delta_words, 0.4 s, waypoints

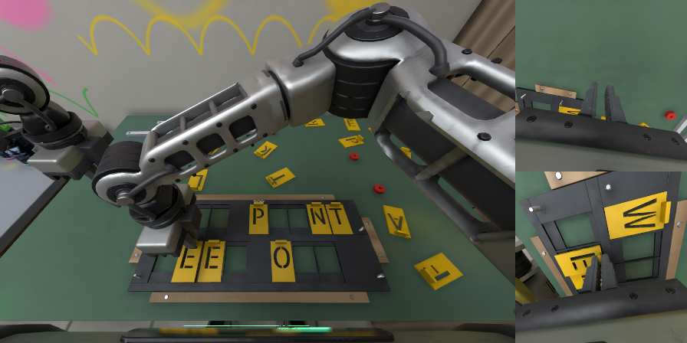R -140 367 123, 6 100 -4, 0 4 100, 4. L -328 307 234, 0 100 0, 0 0 100, 14. Base. Head 0 50. Camera 397, 0 76 65, 100 0 0

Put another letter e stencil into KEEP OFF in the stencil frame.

R left 2 down 5 away 2 tipaway 0 close 4 L right 21 down 2 away 13 cw 15 tipleft 2 B500500500
